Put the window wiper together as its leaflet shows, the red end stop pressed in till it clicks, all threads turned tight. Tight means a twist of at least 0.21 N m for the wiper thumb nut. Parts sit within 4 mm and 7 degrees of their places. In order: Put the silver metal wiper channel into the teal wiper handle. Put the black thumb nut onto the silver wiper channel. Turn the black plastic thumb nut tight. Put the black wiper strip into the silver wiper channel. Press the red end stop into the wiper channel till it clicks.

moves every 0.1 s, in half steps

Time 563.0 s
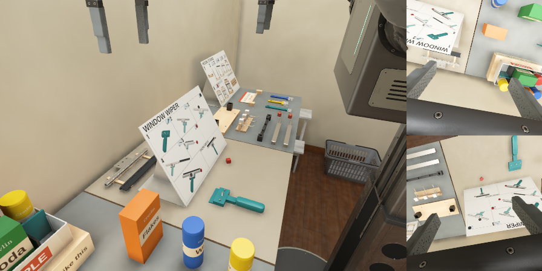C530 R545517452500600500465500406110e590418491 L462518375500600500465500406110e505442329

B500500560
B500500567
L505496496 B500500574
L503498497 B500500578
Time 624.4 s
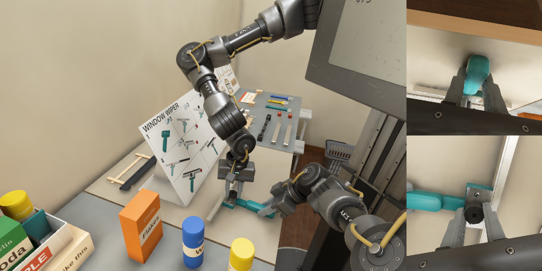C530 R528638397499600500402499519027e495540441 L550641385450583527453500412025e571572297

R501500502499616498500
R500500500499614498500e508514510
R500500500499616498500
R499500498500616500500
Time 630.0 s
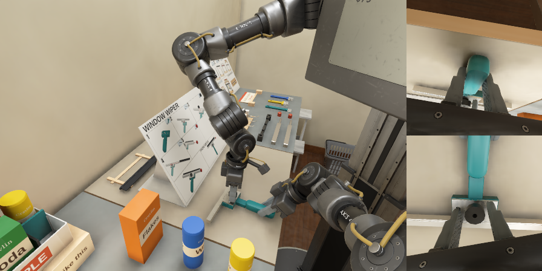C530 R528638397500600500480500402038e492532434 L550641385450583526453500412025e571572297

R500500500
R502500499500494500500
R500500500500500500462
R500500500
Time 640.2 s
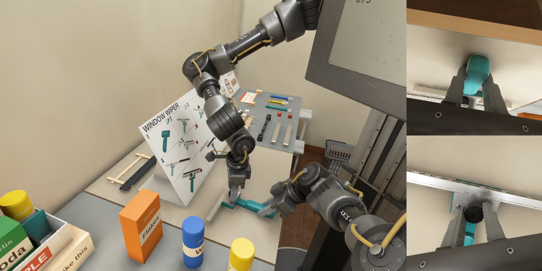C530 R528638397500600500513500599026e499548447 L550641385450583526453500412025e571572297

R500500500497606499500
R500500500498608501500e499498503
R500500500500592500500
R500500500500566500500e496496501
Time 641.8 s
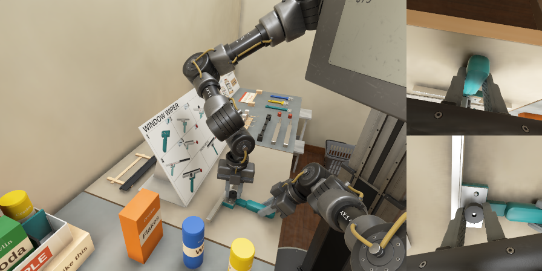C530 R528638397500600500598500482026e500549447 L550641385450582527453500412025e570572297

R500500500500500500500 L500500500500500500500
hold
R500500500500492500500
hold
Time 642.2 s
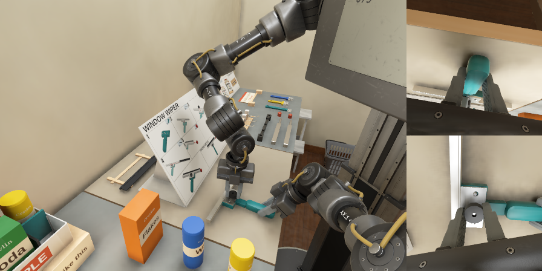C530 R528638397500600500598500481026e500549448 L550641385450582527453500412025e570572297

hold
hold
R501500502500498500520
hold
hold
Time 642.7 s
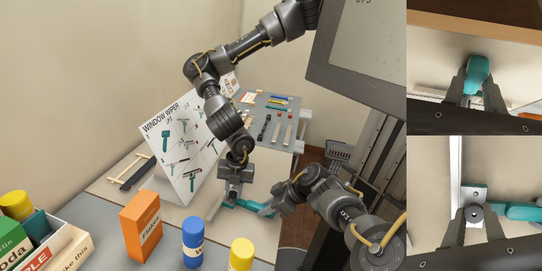C530 R528638398500600500598500482033e500549448 L550641385450582527453500412025e570572297

hold
hold
hold
R501496497
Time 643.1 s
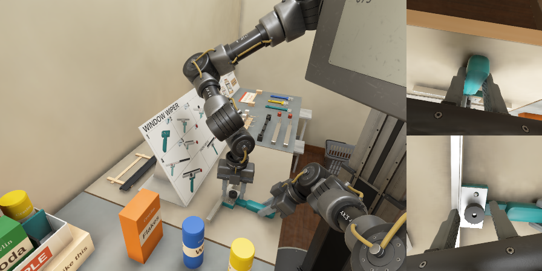C530 R528638398500600500598500482046e500549448 L550641385450582527452500412025e571572297

R499488498e491486493
R500480500e485474486
R500474500e479464482
R498462494497496499503e477456483
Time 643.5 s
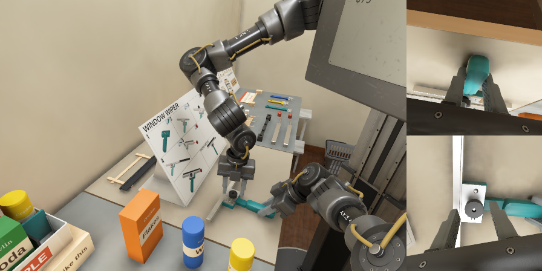C530 R528634397500600500598500482046e497545446 L550641385450582527452500412025e570572297

R487442481495486498500e469436483
R476428468490476497500e466422486
R469430458488468496500e470426498
R466438457485466494500
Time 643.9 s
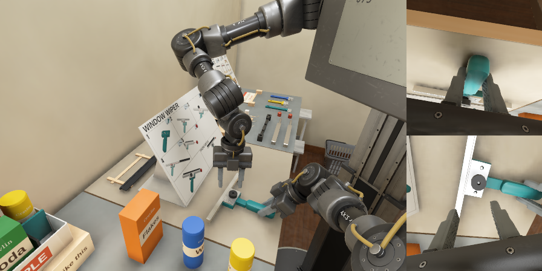C530 R523620391503600493600497500049e491531443 L550641385450583527452500412025e571572297

R464442455484464495500
R462448456484464497500
R460450457485464499500
R460452459485464501500e494474513
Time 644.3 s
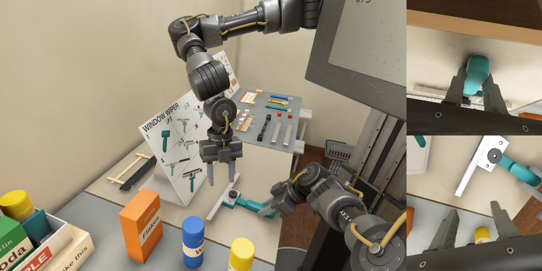C530 R515610382508598483597497526049e488522446 L550641385450583527453500412025e571572297

R459454461485464501500
R458456464484462503500
R459456466485464505500
R457458468485464505500
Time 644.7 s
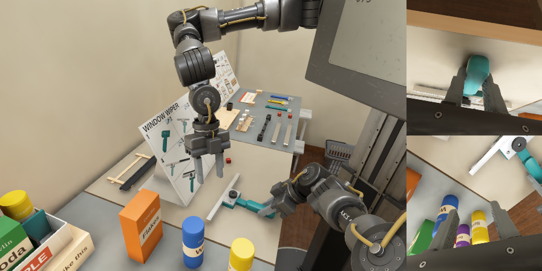C530 R506600375511596476587503550049e487517449 L550641385450583527453500412025e571572297

R455458469485464505500
R455460473486462507500
R454460476486464509500
R452464478488464508500
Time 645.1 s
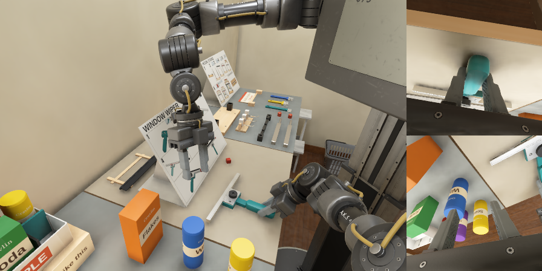C530 R498593370513594470573512568049e486511450 L550641385450583527452500412025e571572297

R449464482489464510500
R449466486489464512500
R447466493492464513500
R446470497494464513500e497460492
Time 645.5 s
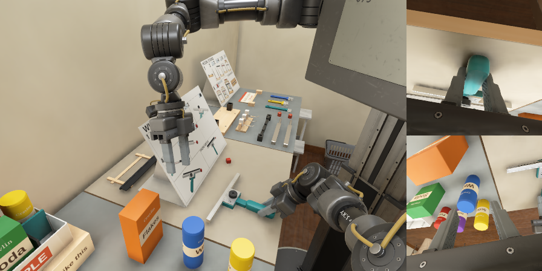C530 R486585367514593467549523584049e486505449 L550641385450583527453500412025e571572297

R442470503494462515500e497458492
R440472510497464516500
R441476518500464517500
R440482527501464516500
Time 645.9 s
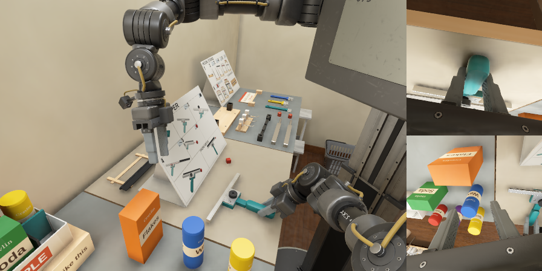C530 R474580370512594469523528593049e485498448 L550641385450583527453500412025e571572297

R438482534504464518500
R436486541508466518500
R436490547510466518500
R438494553512466517500
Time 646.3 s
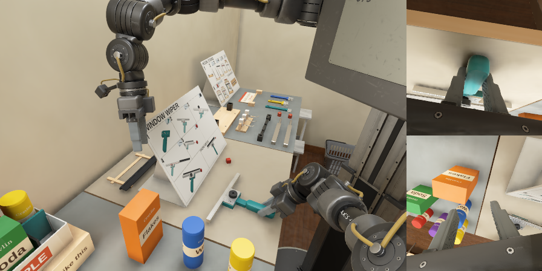C530 R461578379508597476496524597049e486491446 L550641385450583527453500412025e571572297

R438498559512466517500
R438502566514466516500
R442506571518468515500
R443510575520468514500
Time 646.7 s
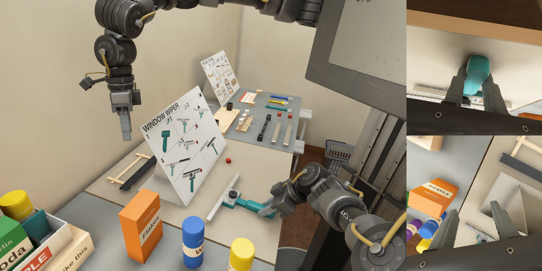C530 R449578393502599488471512595049e486487445 L550641385450583527453500412025e571572297

R446516578520468514500
R450520581521470512500
R452524587523468511500e499514503
R458530586522468507500e497530510
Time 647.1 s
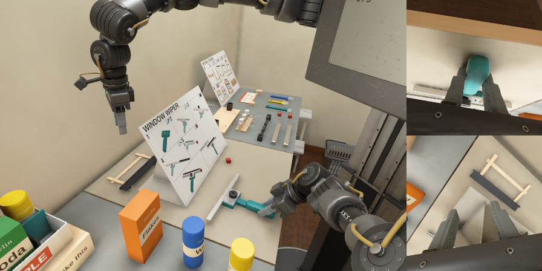C530 R439583410495600503450495586049e486488444 L550641385450583527453500412025e571572297

R465540590521466505500e497538516
R474548589520466502500e497536516
R486558587516464499500e501542521
R498568581513464494500e496552527
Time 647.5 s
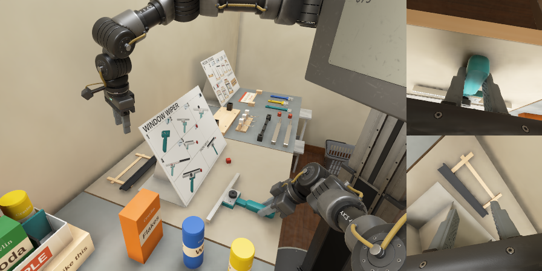C530 R435593428493599513431486571049e485495448 L550641385450583527453500412025e571572297

R513580574509464489500e504562530
R524584564504464486500
R535592553499466484500e506560530
R542592543496470482500e508564525
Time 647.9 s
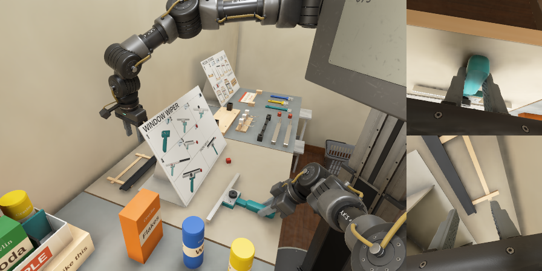C530 R440611440500599514414493551049e486508454 L550641385450583527453500412025e571572297

R543588532494474483500
R539580520493480486500
R532570512494486489500
R526558508495490491500
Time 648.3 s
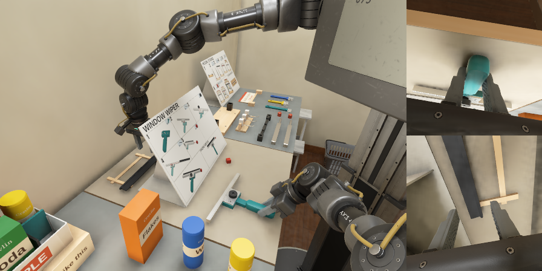C530 R448627444508599511408504539049e488519455 L550641385450583527453500412025e571572297

R516544505496494495500
R507530502
R502516499
hold
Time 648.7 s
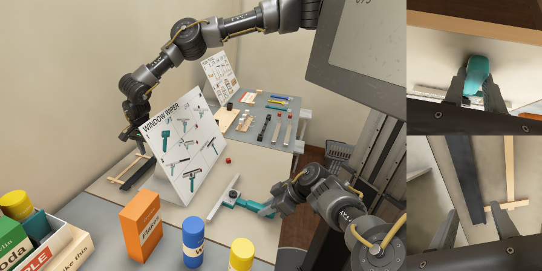C530 R449632445510599509407506538049e489525454 L550641385450583527453500412025e571572297

R500500500500498500500
hold
hold
hold
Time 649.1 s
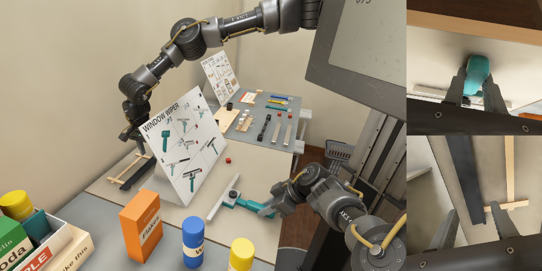C530 R449632445510599509407506537049e489525454 L550641385450583527453500412025e571572297

R503518501500502500500
R504538505499504498500
R504546505
R501538502e516544473
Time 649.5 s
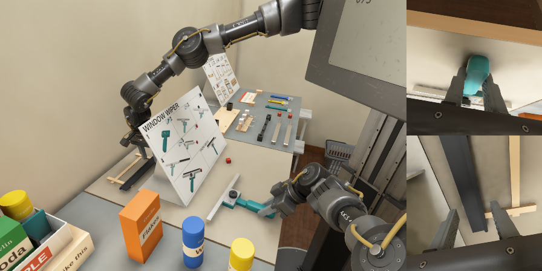C530 R450639446511599509408507538049e491531450 L550641385450583527453500412025e571572297

R500526500e514532480
R502516499e511520488
Re504510494
R500502500
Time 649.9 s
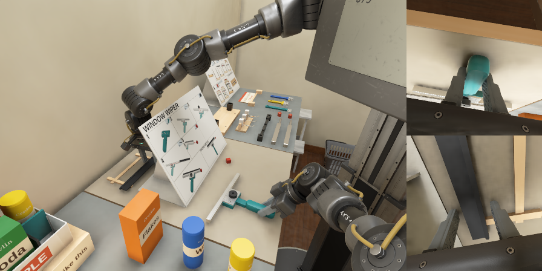C530 R450642445511599509408507538049e493536447 L550641385450583527452500412025e571572297

hold
R500500500500500500460
R500500500500500500460
R500500500500500500460
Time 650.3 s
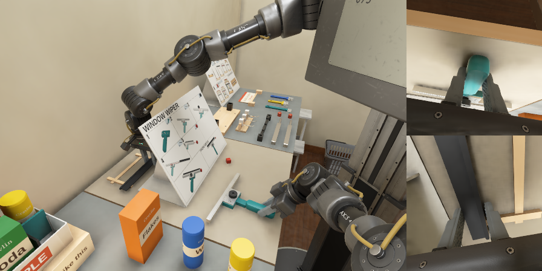C530 R450642446511599509408507538029e493536446 L550641385451583527452500412025e571572297

R500500500500500500468
hold
hold
R500484500
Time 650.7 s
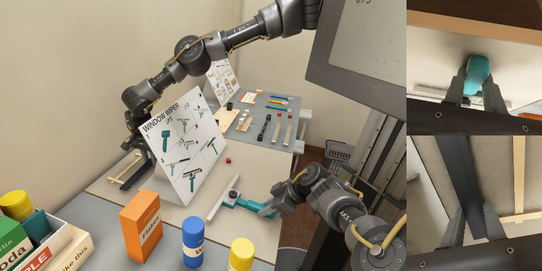C530 R450642446511599509408507538028e493536446 L550641385450583527453500412025e571572297

R500462500
R494432500499500503500
R489410498496500506500
R481394494494502506500
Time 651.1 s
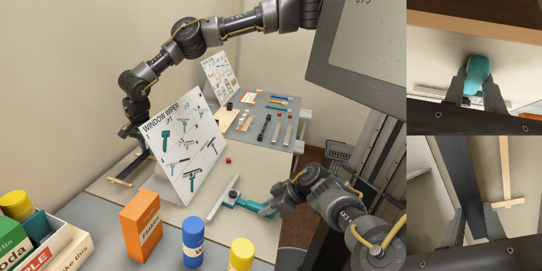C530 R448628445508599507408504538028e490524457 L550641385451583527452500412025e571572297

R478388491494504506500
R476386487492504507500
R478388484490506508500
R482388479489508506500
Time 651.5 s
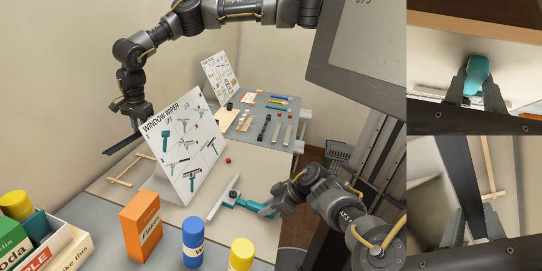C530 R443605443502600501409501541028e489508468 L550641385451583527453500412025e571572297

R486386473487512505500
R494388464485514501500
R500392458483518500500
R513400445482522496500
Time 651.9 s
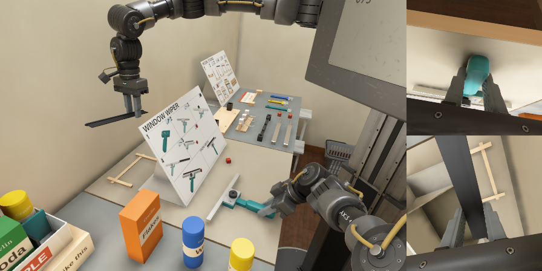C530 R442582435500600491414505551028e490496474 L550641385451583527452500412025e571572297

R525410437480524490500e507454514
R539428429480526484500e505462509
R547446427478528480500e504478505
R554466429481528477500
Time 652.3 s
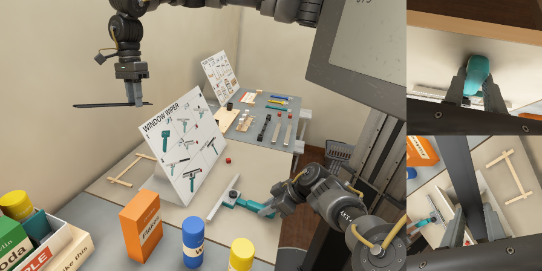C530 R450569421508597476427522564028e491489476 L550641385451583527452500412025e571572297

R556476430483528476500
R561486430485528474500
R562494434486528473500
R564500435488526472500
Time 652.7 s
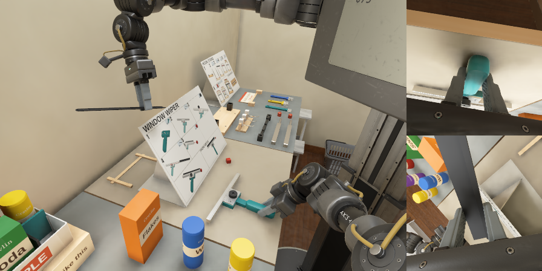C530 R462566407519591464446540574028e491492476 L550641385451583527453500412025e571572297

R565504437488526472500
R568508439490526472500
R568512440491526469500
R567514443495526468500
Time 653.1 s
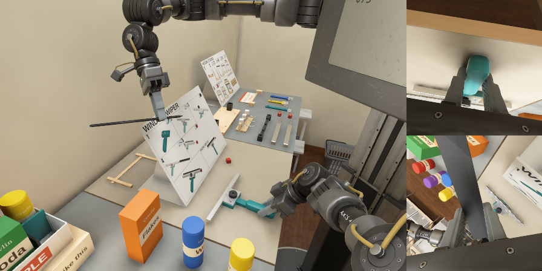C530 R476568394529584454470554579028e491500477 L550641385451583527452500412025e571572297

R567516447498524469500
R565518450498524469500
R568522453500526468500
R568526458502526468500
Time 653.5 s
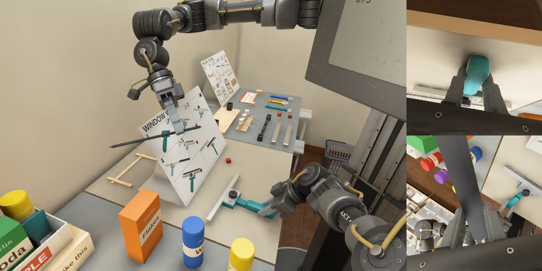C530 R489572384538576447497558582028e491509476 L550641385451583527452500412025e571572297

R567526460502524470500
R564528465504524469500
R565530469507524470500
R564530472509524470500
